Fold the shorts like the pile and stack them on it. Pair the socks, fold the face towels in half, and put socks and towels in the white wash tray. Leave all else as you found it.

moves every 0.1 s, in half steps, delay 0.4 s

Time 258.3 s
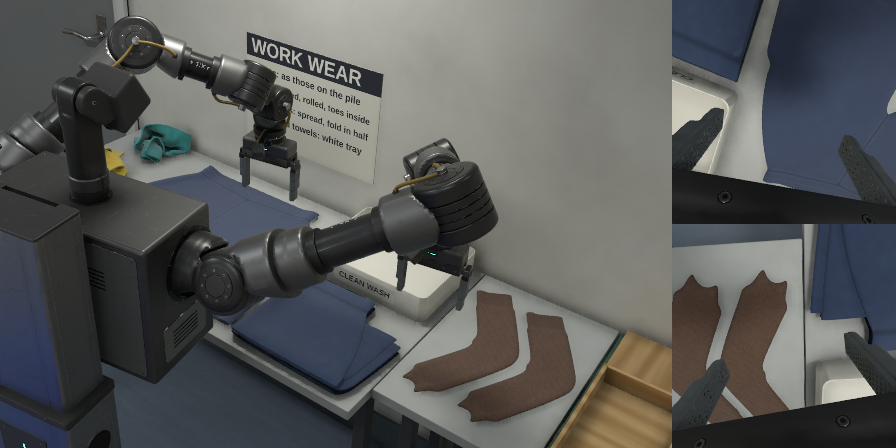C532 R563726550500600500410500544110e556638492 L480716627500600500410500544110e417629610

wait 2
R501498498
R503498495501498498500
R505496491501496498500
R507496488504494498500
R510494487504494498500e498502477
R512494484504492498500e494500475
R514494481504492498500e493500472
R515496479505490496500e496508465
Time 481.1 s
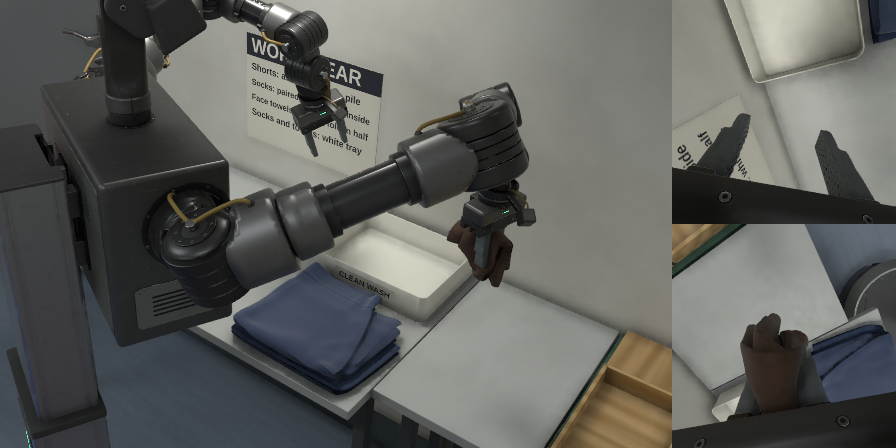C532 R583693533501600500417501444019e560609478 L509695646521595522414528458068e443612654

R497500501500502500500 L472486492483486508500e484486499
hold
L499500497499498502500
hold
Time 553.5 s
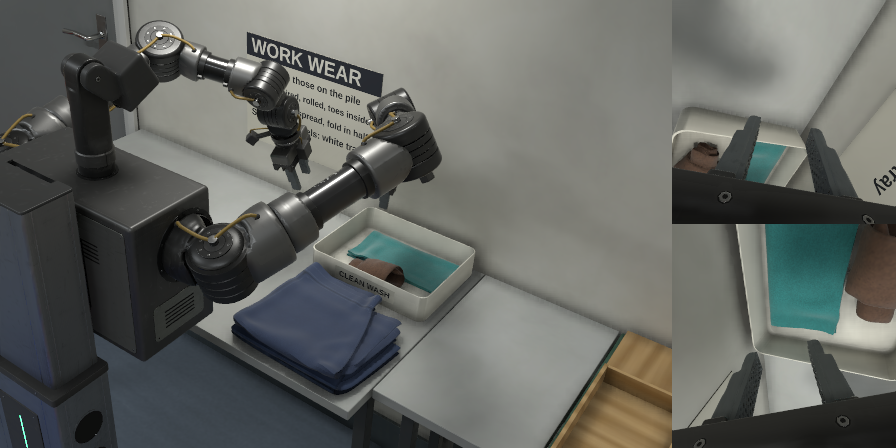C532 R544726647499593536467534412045e544649560 L493726662525593527533466588045e417645647

hold
hold
hold
hold
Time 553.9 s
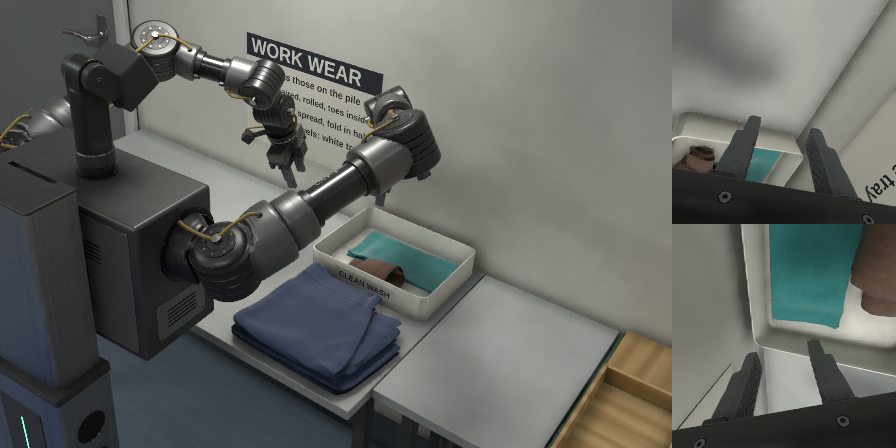C532 R545726646499593537466534412045e545649560 L494726662525593527533466588045e418646647

hold
hold
R482496498504502509500 L456500522501490498500
R465492495507502519500 L414502544501482498500
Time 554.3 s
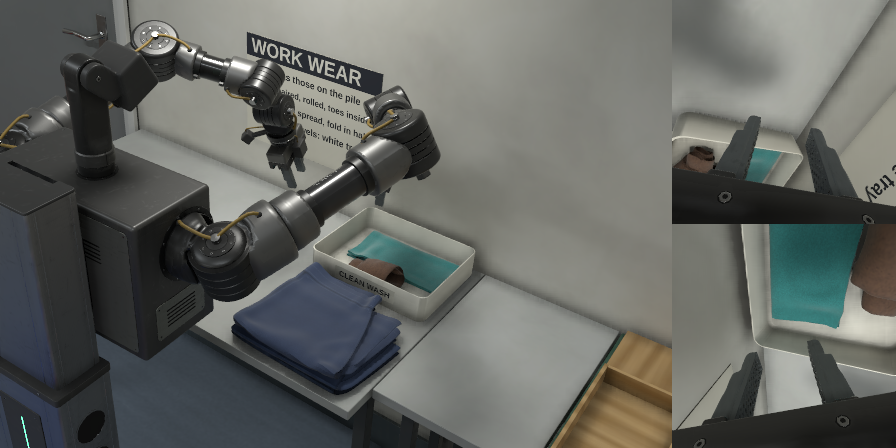C532 R545726647499593537467534412045e545649560 L494726662525593527533466588045e418646647

R454490491509504524500 L386502559502476497500
R450490493509504524500 L387502557502476497500e410490548
R453490492509502524500 L389504554502476497500e411490542
R456490492508502526500 L390506552501474498500
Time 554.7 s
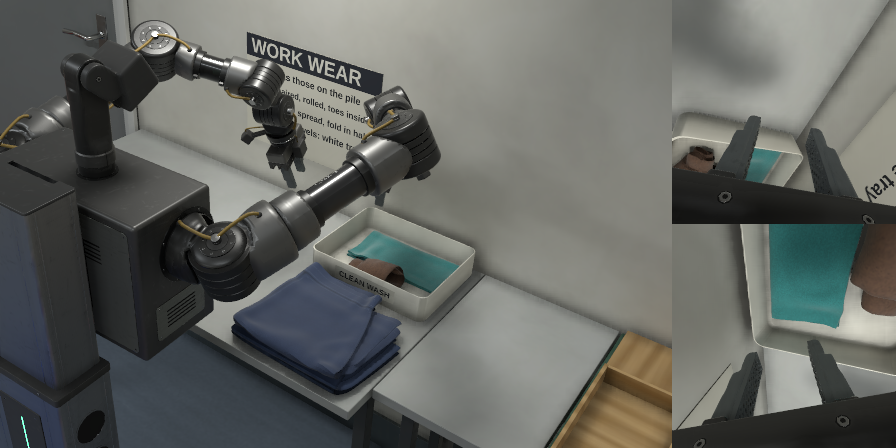C532 R544726646496592538464534413045e546650558 L489726664524593528529465589045e412645651

R459490491508502526500 L390506552501476498500
R455492493508504526500 L391506555503476499500
R455490493509504524500 L392508553504476498500e413504524
R455488493510504525503 L393508552502474497500e413506519
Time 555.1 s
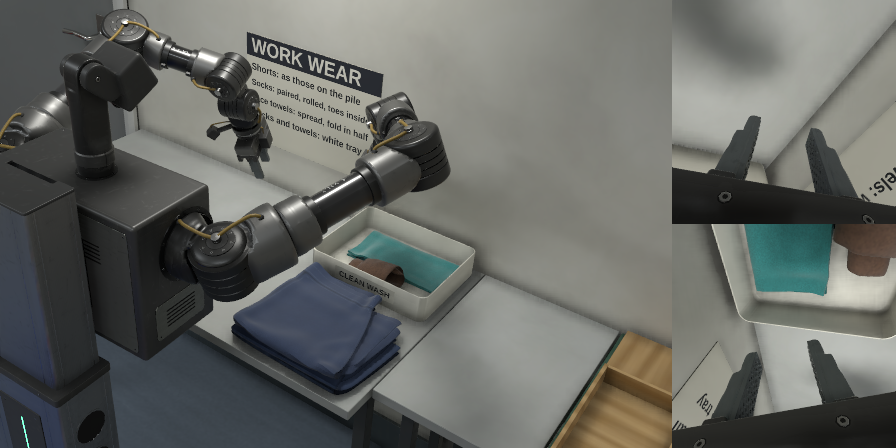C532 R533724645480587544456532416045e551653552 L465727676521592534511463592045e393644660

R458488493510502525500 L394508550502476497500e411506515
R458488493509502524500 L394508550501476498500e413510512
R456488492509502524500 L394510550501476498500e415514509
R455488493509504524500 L394510550501476498500e415514504
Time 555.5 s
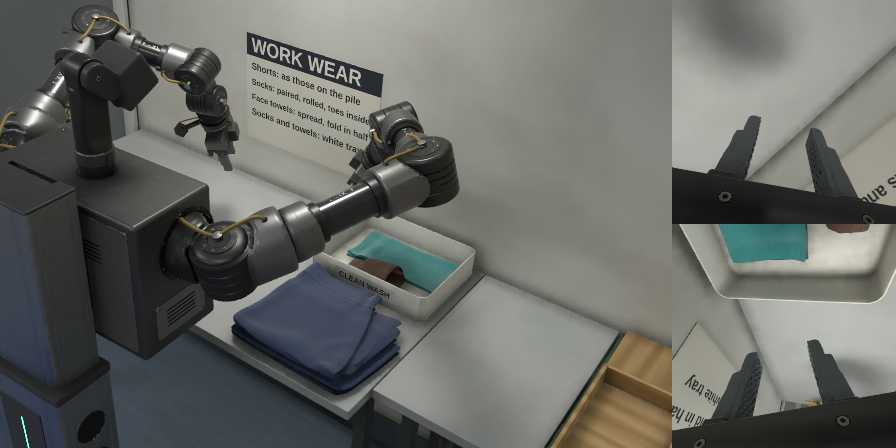C532 R524722643467580550449529419046e555658546 L443729687517591539495462592045e375645666

R456488492509504527500 L397510549502478497500
R456488492509504527500 L401510547505480496500
R459490491509502524500 L398512548505480496500
R458488493509502524500 L399512546503482495500
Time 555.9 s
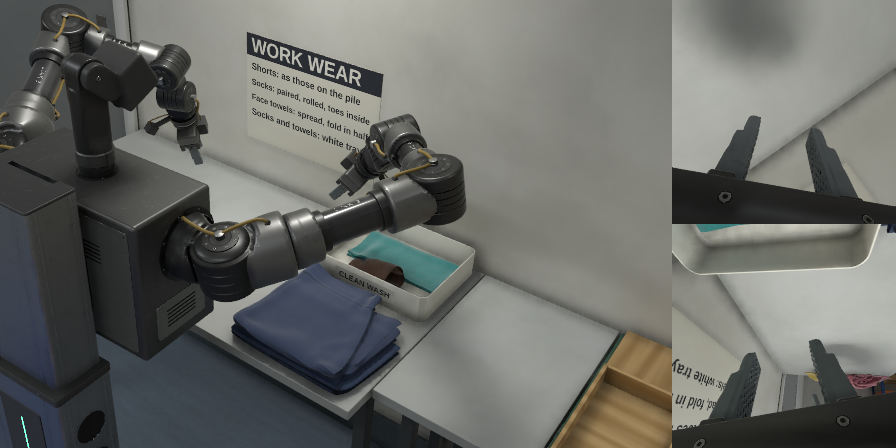C532 R517720642457572554444525421048e559664541 L425730695512590541481461590045e358647667

R458488493509502524500 L398514548503482495500e415524485
R458488493509504527500 L399516546503482495500e417526482
R458486493510504525500 L402516545502482497500e427526481
R459488491510504525500 L400518544502482497500e427530478
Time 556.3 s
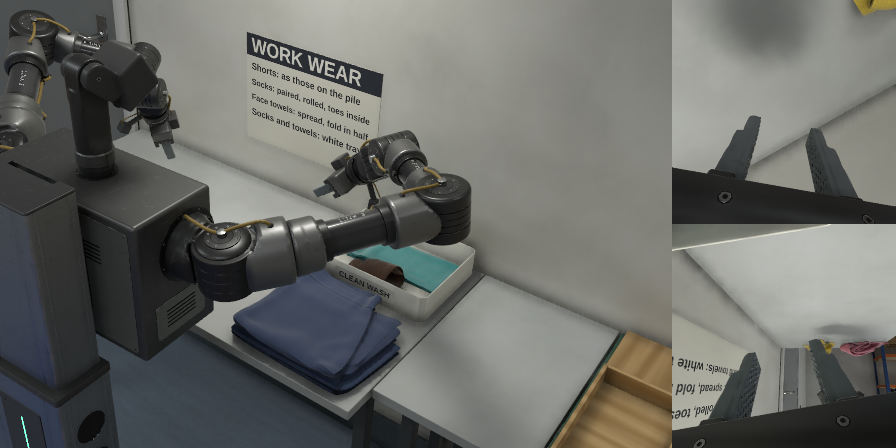C532 R507717640446559560437519424048e561671537 L402733706509589545466460585045e340652666

R459486491509502524500 L404518545505482496500e432530477
R459488491508502526500 L403520543505482496500
R458486493509502524500 L404520542503482495500e436546475
R460488492509504524503 L404520542503482495500e441542473
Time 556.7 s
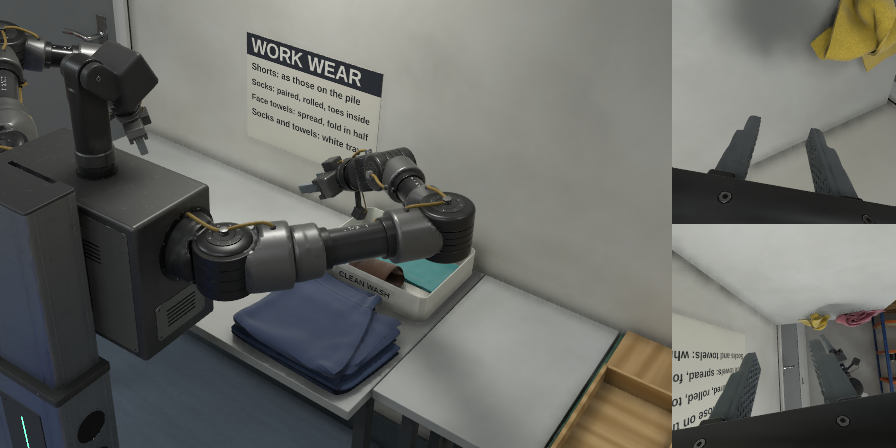C532 R499715639439546565433513427048e563678534 L383736715506588547455460580045e324658662

R460486492510504525500 L402522541503482495500
R462486493509504524500e499534494 L410520539505482496500
R475492494507502516500e498518499 L440514524
Re499504502
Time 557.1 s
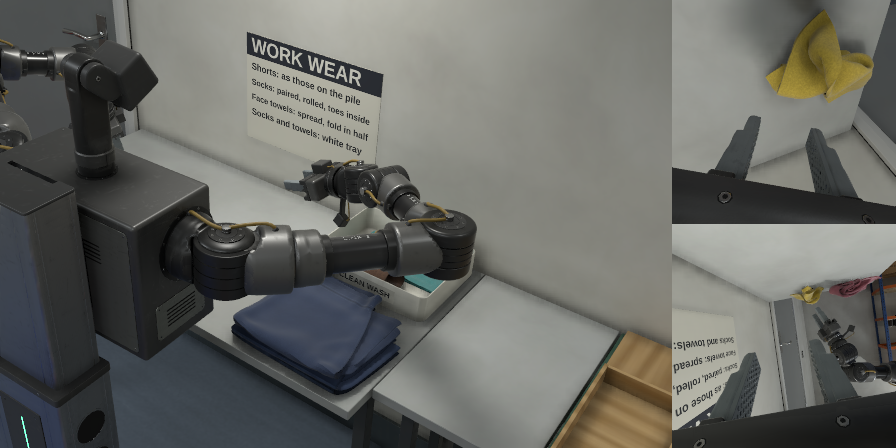C532 R491712637434532568430505429048e563686532 L364740723503587550444460573045e311665657

R498500499
hold
hold
hold
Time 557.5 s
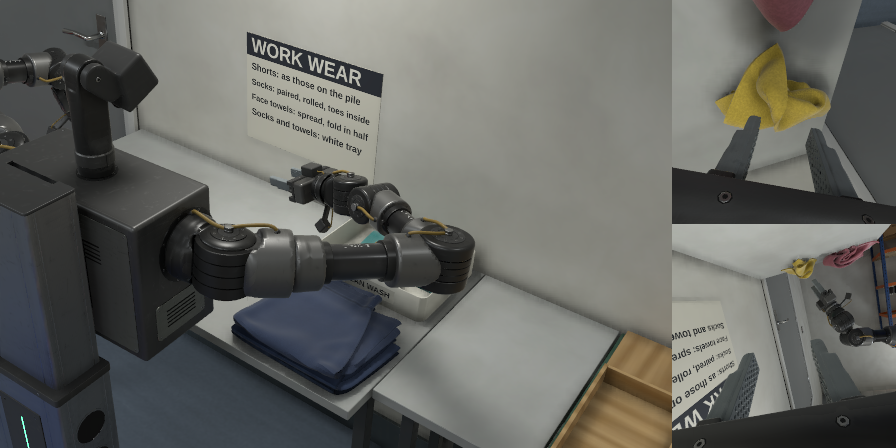C532 R486711636432521570428500431051e563690531 L351743728501586551438460567045e306669654

hold
hold
R503500499
R503502499 L503500499
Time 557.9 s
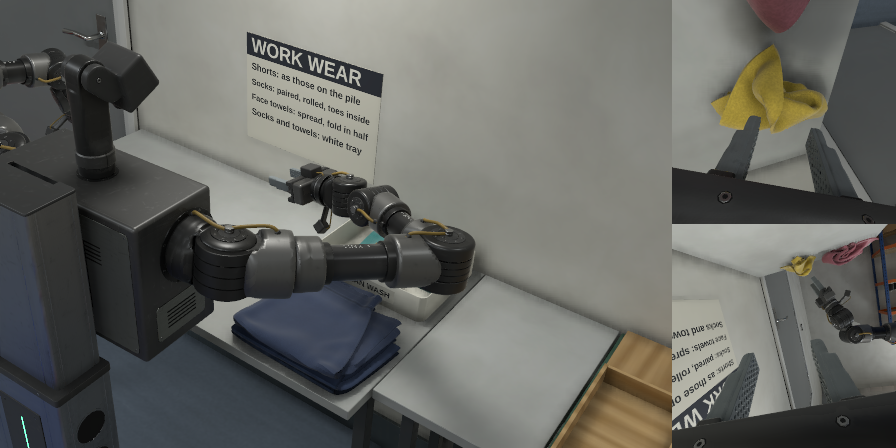C532 R486711636432521570428500430051e563690531 L351743728500586552438460567045e306669654

hold
hold
hold
L511524521500500500497
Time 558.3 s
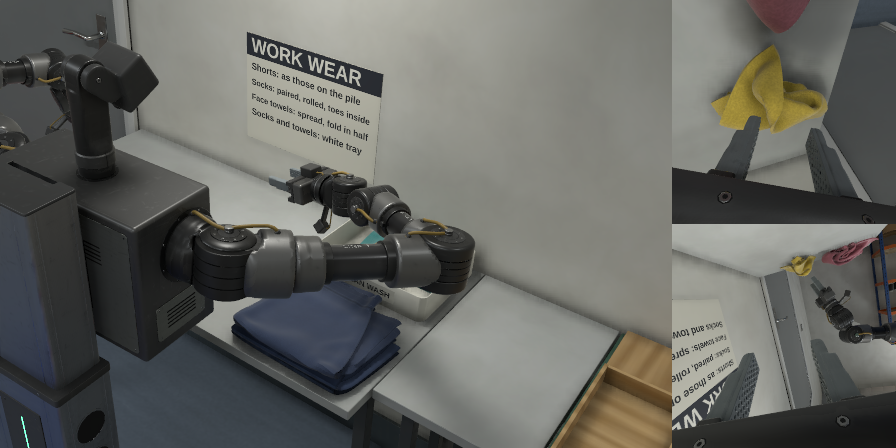C532 R486711636432521570428500430051e563690531 L351743728500586552438460567045e306669654

L520546540500500500493
L522560549
L518554544500500500497
L511546535
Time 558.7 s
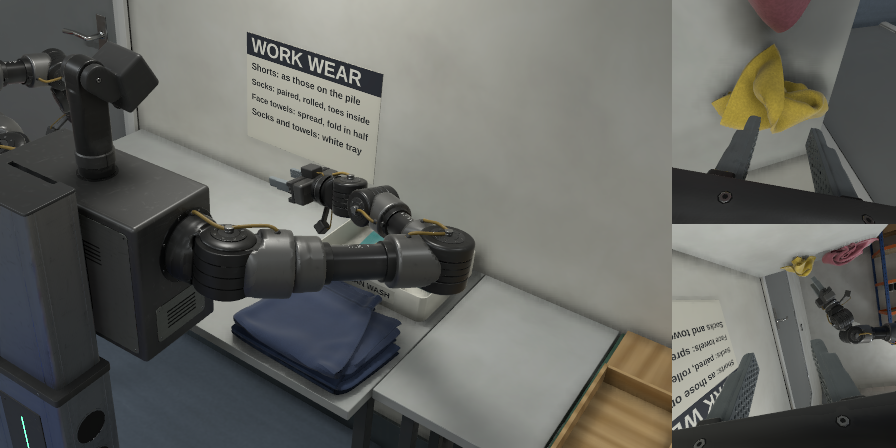C532 R486711636432521570428500430051e563690531 L353746730500586552438460567045e307669655

L507542528
L502538523501500498497
L499534521
L497522512
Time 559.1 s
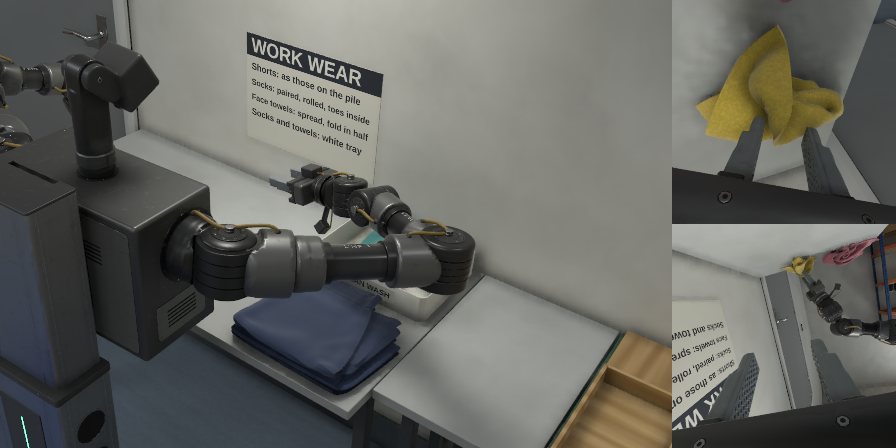C532 R486711636432521570428500431051e563690531 L356755738500586551438460568036e316672661

hold
hold
L497504501500498500490
L497506501500498500490
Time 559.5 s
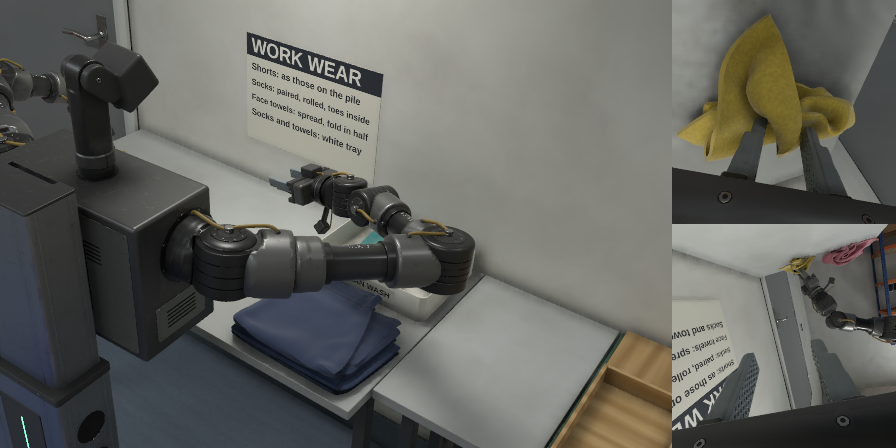C532 R486711636432521570428500430051e563690531 L356761742501586551438460567033e319676663

L497504501500500500490
L497504501499500502490
L497502501499500502492
L499504502500500500493
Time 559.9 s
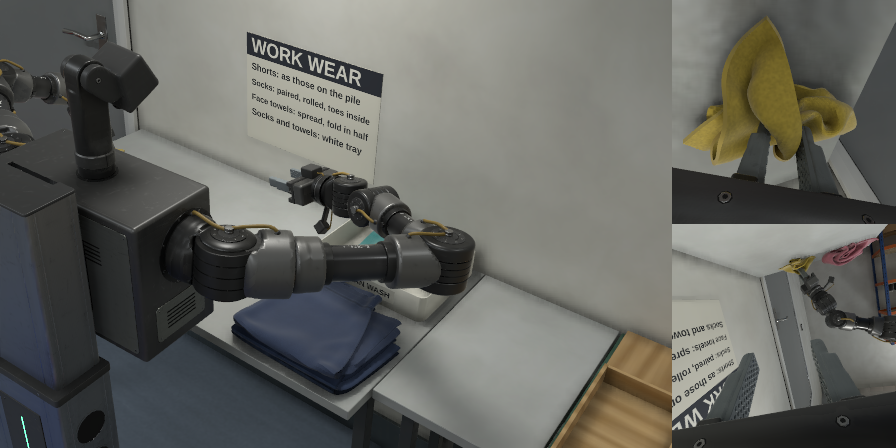C532 R486711636432521570428500430051e563690531 L356761742501586552437460567024e319676663

L499504502500500500493
L497504501500500500495
L497504501500500500495
hold
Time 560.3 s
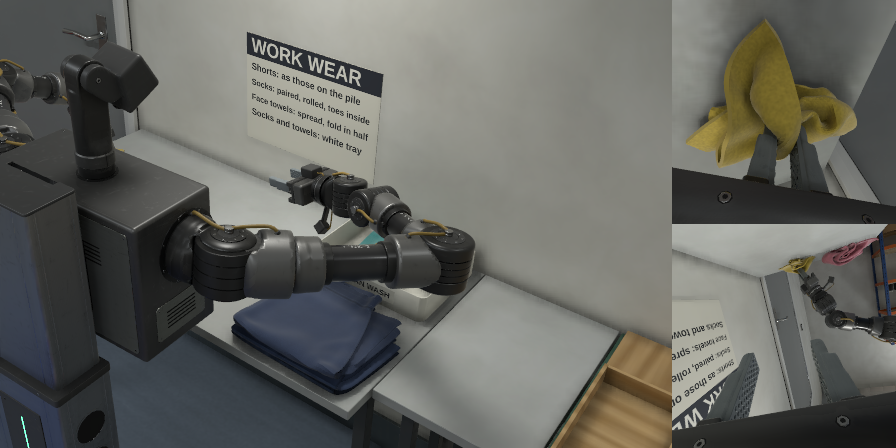C532 R486711636432521570428500430051e563690531 L356761742501586552438460567010e319676663

hold
hold
hold
hold
L503468502
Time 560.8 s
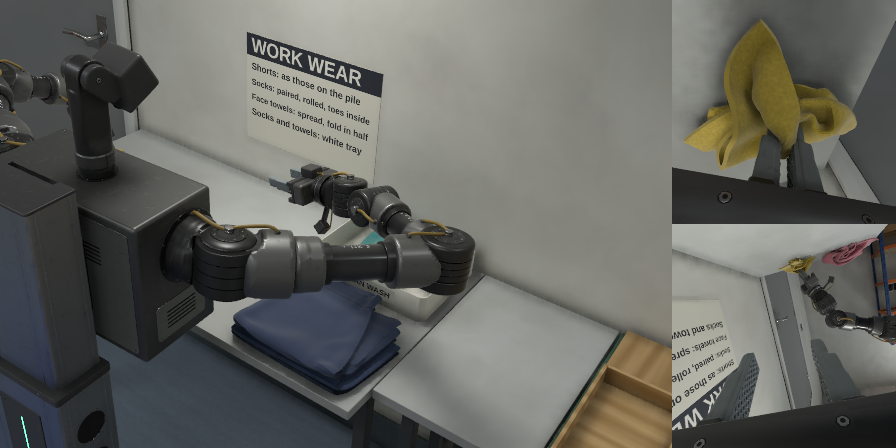C532 R486711636432521570428500430051e563690531 L356761742501585552438460567008e319676663

L508434502
L516414501
L521412496499500502500
L529416492498508503500
L535418489498516503500
L545424481497522505500
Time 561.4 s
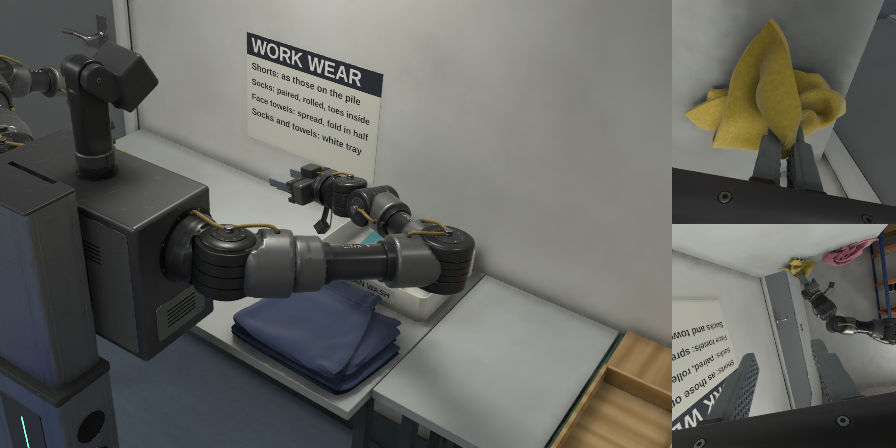C532 R486711636432521570428500430051e563690531 L358749742501586552438460567007e318672662

L555424475495524504500
L563426471495524504500
L566430465497524505500
L566434461497524505500e523456500
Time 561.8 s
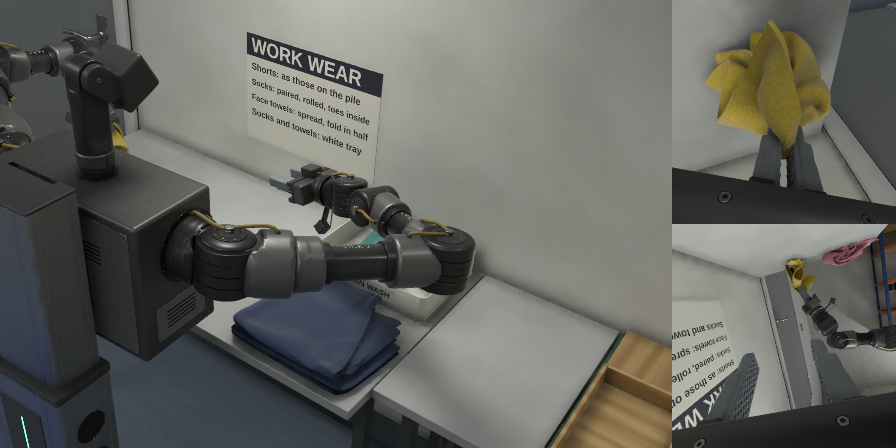C532 R486711636432521570428500430051e563690531 L364736740504586550445460573007e319665662

L563440459497524505500
L560444460497524505500
L559450457499524506500
L561452455499524506500e528454496
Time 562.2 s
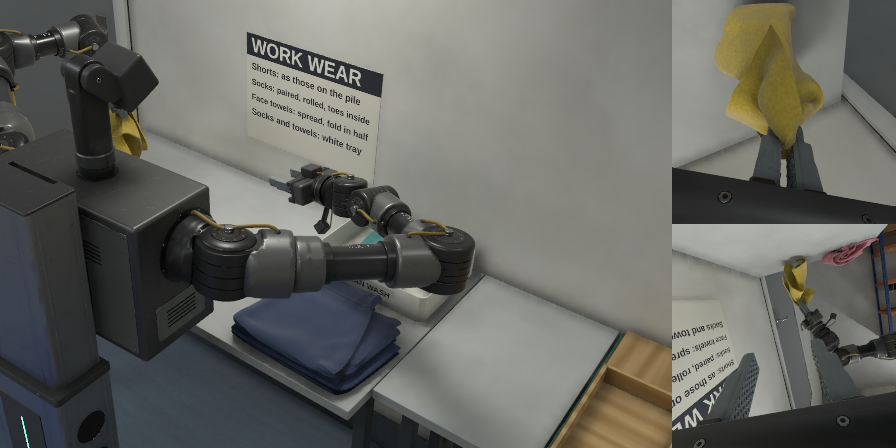C532 R486711636432521570428500430051e563690531 L376722733509588547459460582007e324658662

L559454454500524507500e530446493
L561454451500524507500e533438488
L562456449500524507500e535446489
L563458447499524509500e539454491
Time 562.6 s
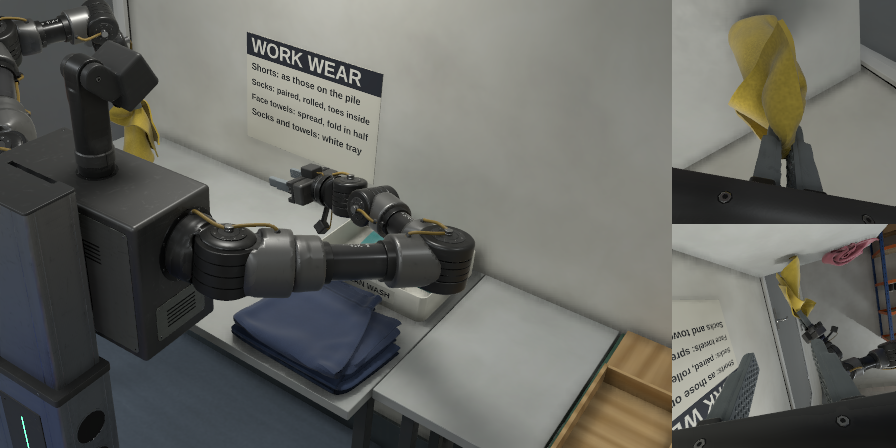C532 R486711636432521570428500430051e563690531 L388712725513589544474460588007e328650662

L563462447498524508500e541452487
L564466446499524506500e543448484
L564468446500524507500e542454486
L564472446500524507500e544464490
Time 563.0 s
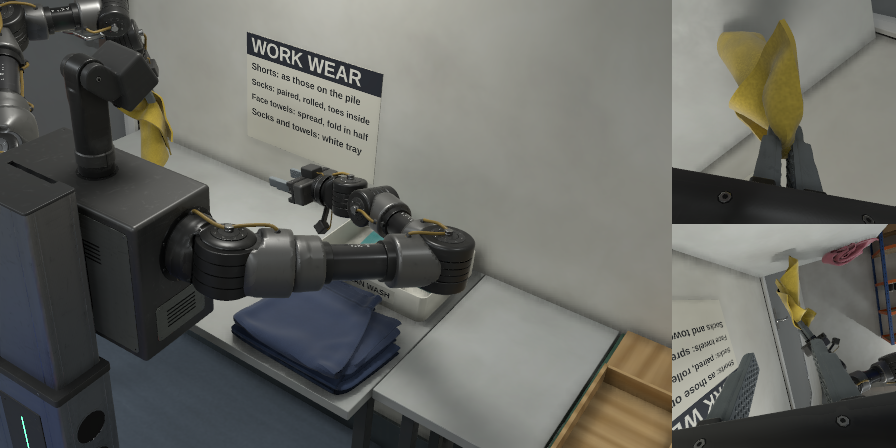C532 R486711636432521570428500430051e563690531 L400703715515589542491459591007e335639660

L564476446500524507500
L564478446500524507500
L565480444500526507500
L566480442499526506500
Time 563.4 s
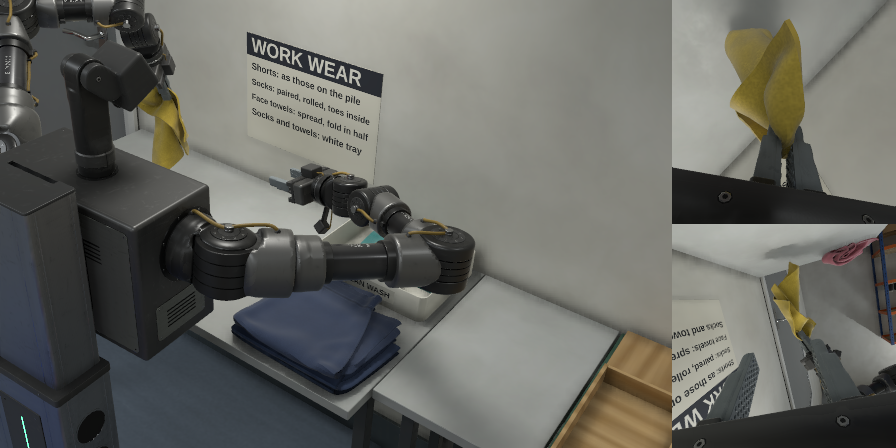C532 R486711636432521570428500430051e563690531 L413696705518590539508459591006e344630657

L564482441499524506500
L564484441500524507500e553472483
L566486439500524507500e554472481
L567486438501524506500e555474480
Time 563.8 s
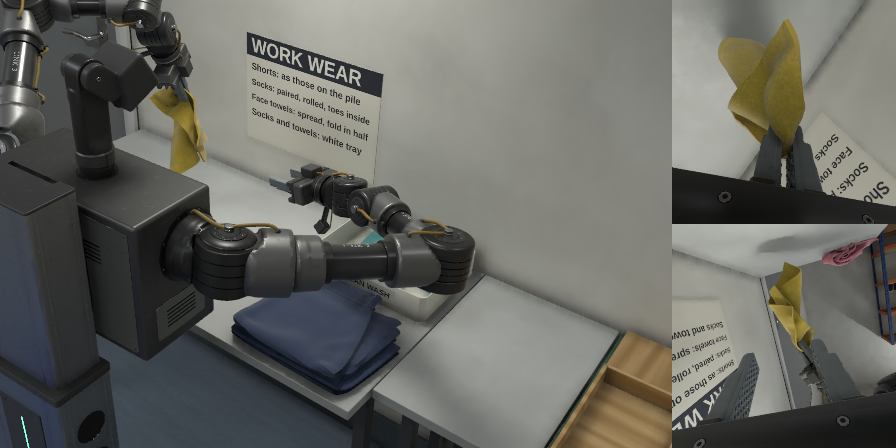C532 R486711636432521570428500430051e563690531 L428692692520591536527460587006e353626656

L565488437501524506500
L565492437500524507500
L563494440499524506500
L541498460500516504500
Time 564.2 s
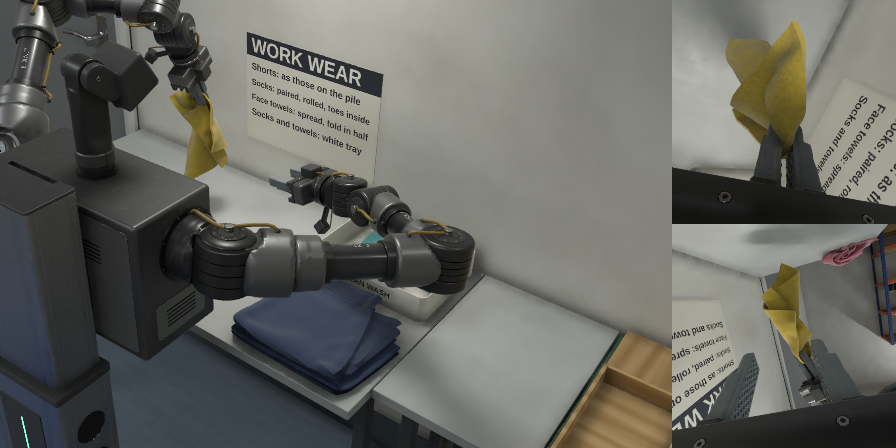C532 R486711636432521570428500430051e563690531 L439689682521592533541461583006e364620652

hold
hold
hold
L499500502
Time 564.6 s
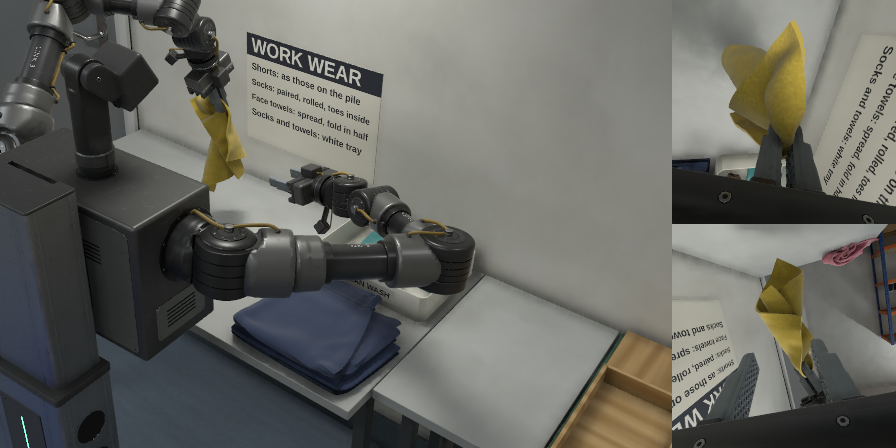C532 R486711636432521570428500430051e563690531 L451688670521593530554463575006e374618649

hold
hold
hold
hold
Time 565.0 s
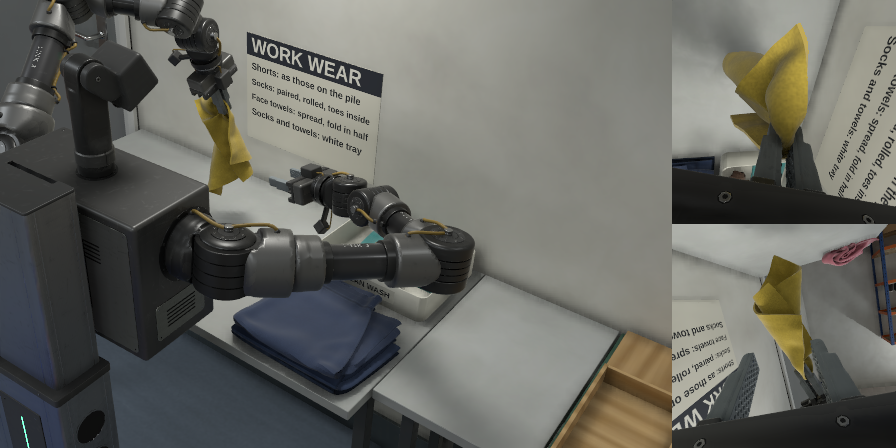C532 R486711636432521570428500430051e563690531 L451688671522593530554463575006e375618649

hold
hold
hold
hold
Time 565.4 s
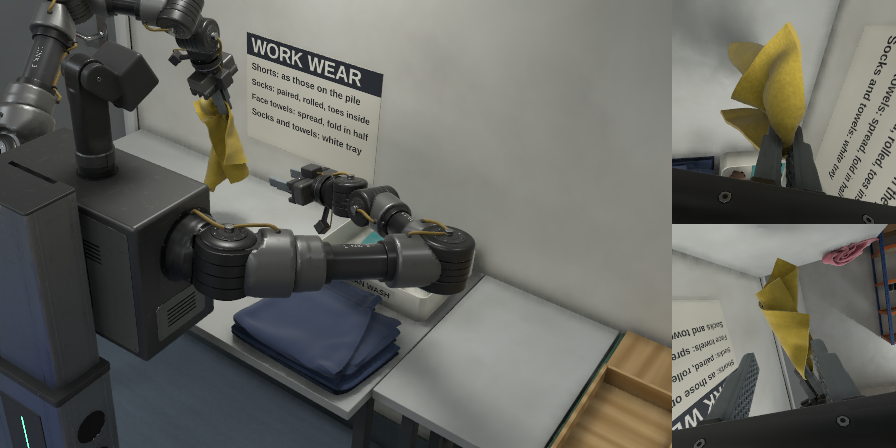C532 R486711636432521570428500430051e563690531 L451688671522593530554463575006e375618649

hold
hold
hold
hold
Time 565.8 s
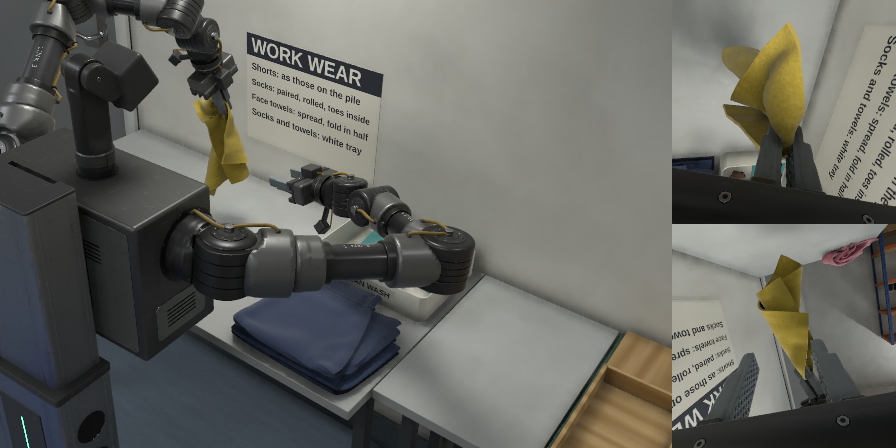C532 R486711636432521570428500430051e563690531 L451688671522593530554463575006e375618649

hold
hold
hold
hold
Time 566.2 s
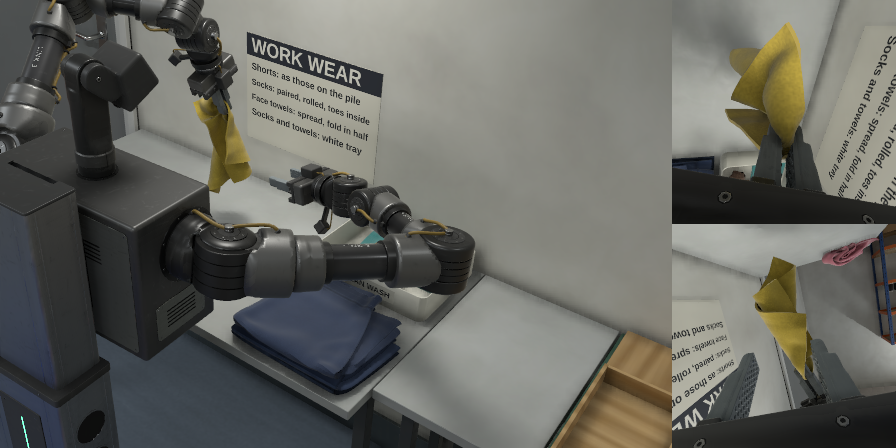C532 R486711636432521570428500430051e563690531 L451688671522593530554463575006e375618649

hold
hold
hold
R493500503500504500500 L502498497500490500500e508486486
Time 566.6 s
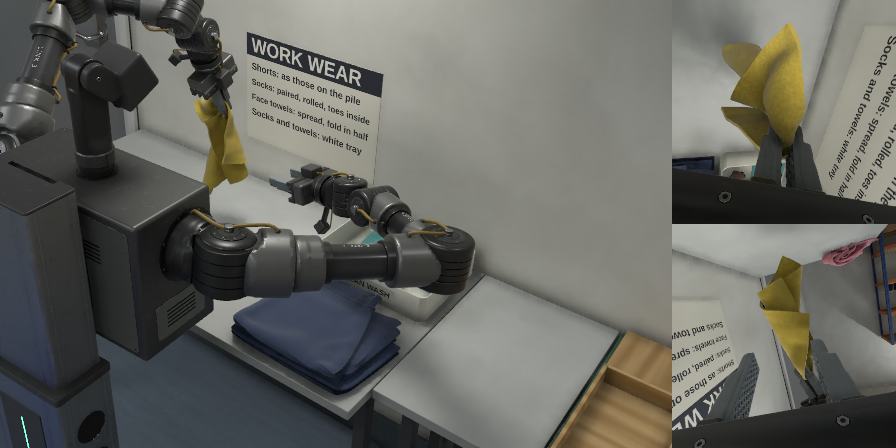C532 R486711636432521570428500430051e563690531 L451688671522593530554463575006e375618649

R487500506502508501500 L503498495500480500500e517476476
R483502508502512501500 L502498492500472500500
R483502508502512501500 L502500492500472500500
R482502510502512501500 L501500494500472500500e524492484
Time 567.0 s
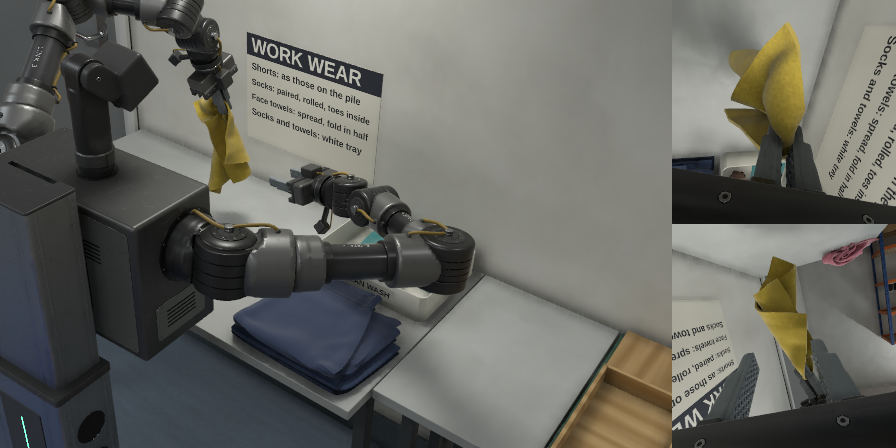C532 R486711636433521571428500431051e563690531 L451688671521593530553463576006e375617649

R482502510502512501500 L500500496500472500500e526484476
R483502508502512501500 L501500494500472500500e526480469
R484500507502512501500 L502498492500472500500
R482502506502512501500 L502498492500472500490
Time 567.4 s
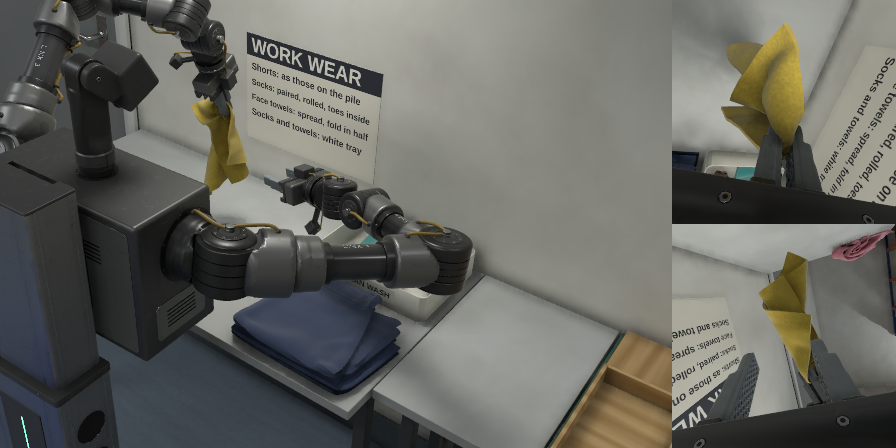C532 R482711639439519577422500438051e562692534 L451688669514593534535463586006e380614645

R483502508502512501497 L501500494500472500500
R482502510502510501500 L501502494500472500500e528490477
R483502508502510501497 L501500494500472500500e529482468
R484502507502512501500 L501498491502472501500
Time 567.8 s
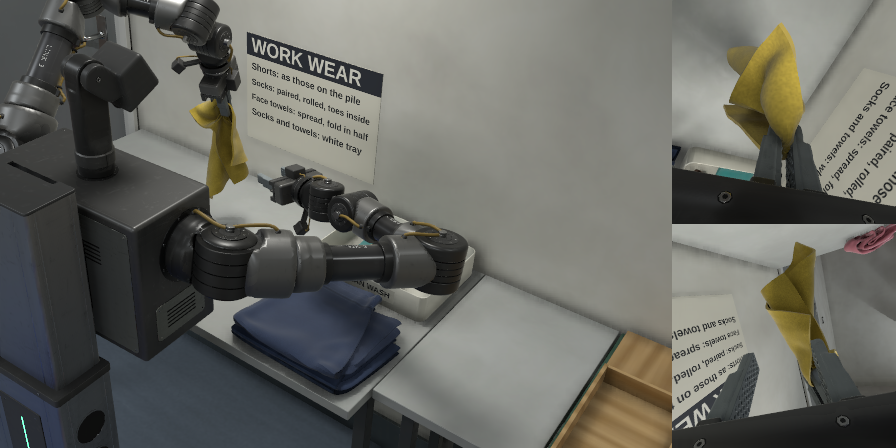C532 R479712640445518581417500444051e560695537 L452688668509593536520463591005e385612640

R484502507502512501500 L501498491502472501500
R483502508502512501500 L500500493500472500500
R482502510502512501500 L501500494500472500500e526498481
R482502510502512501500 L502500492500472500500
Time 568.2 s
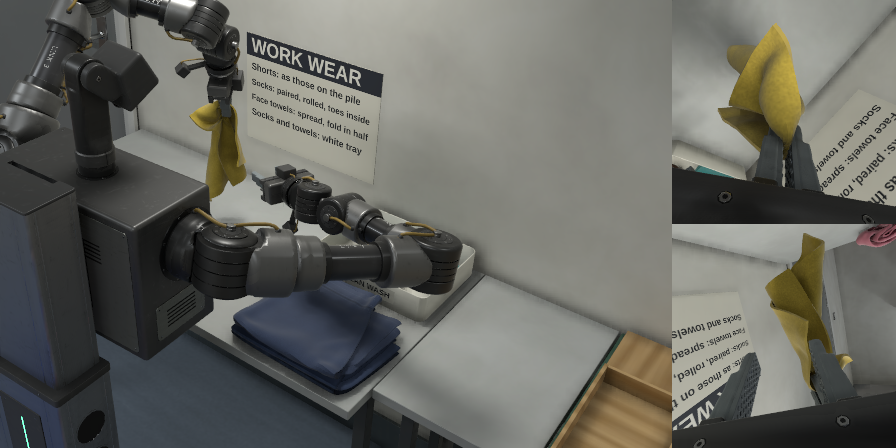C532 R476712641451517585414500450048e559698540 L452688667501593537503463593005e391609635

R481500507502512501500 L504498490501472498500e528492470
R484500507502512501500 L502500489501472498500e526492469
R484500507502512501500 L500498493500472500500e526494474
R483500508503512499500 L500500493500472500500
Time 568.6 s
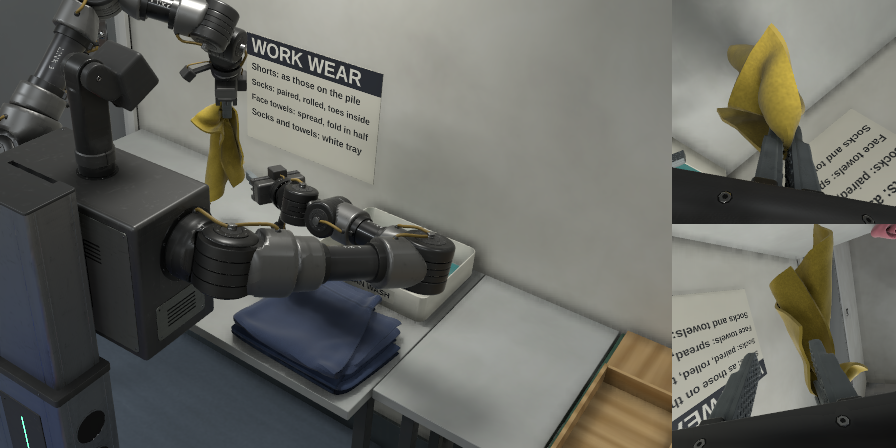C532 R472713643458516590409500458048e556701545 L453688665493593537483463591005e397609632

R484502507502510501500 L501500494500474500500e525502482
R490502505 L501502494500482500500
hold
R498500499500502500500 L501498498
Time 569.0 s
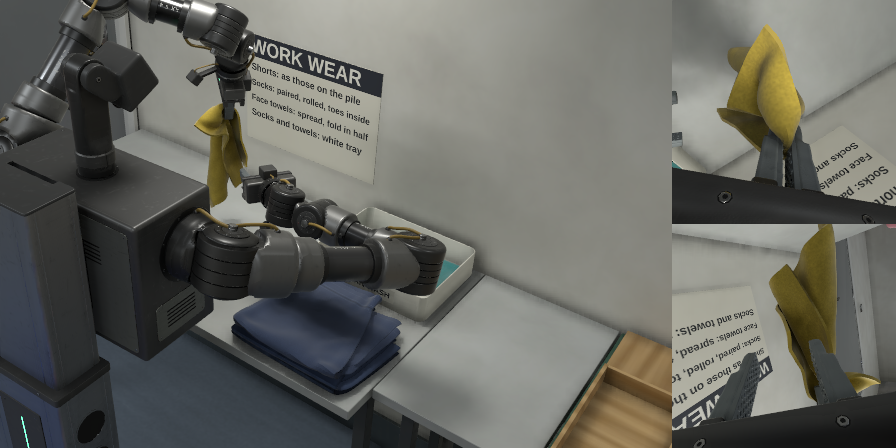C532 R469713645466514593406500465048e552706549 L453688663487593535466463587005e402609627

hold
hold
hold
hold
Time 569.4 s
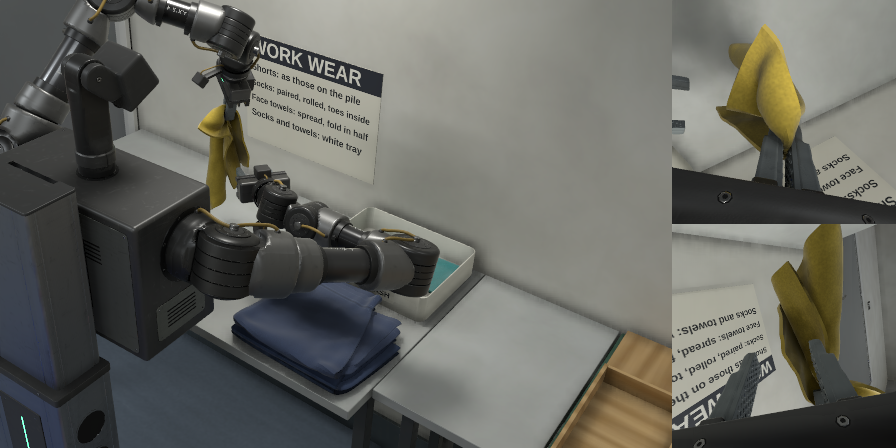C532 R468713645468514594406500467048e551708551 L453688663485593534462463585005e404609626

hold
L497498501
hold
hold
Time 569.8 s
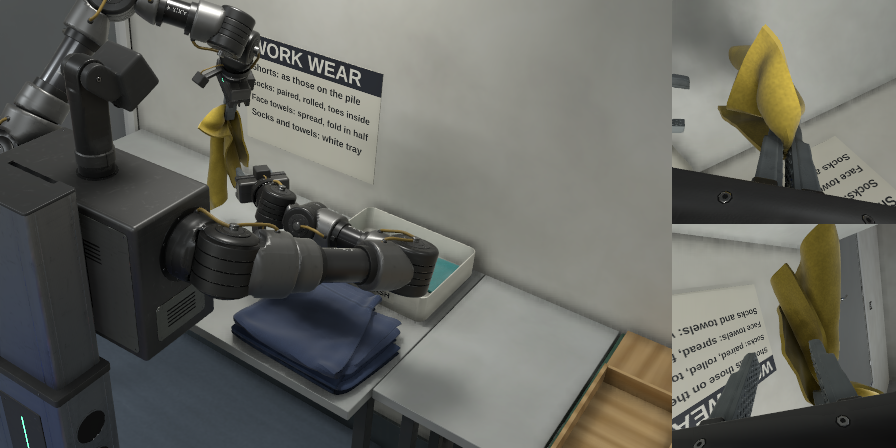C532 R468713645468514594405500467048e551708551 L453688663485593534462463585005e404609626

L498500499
hold
hold
hold
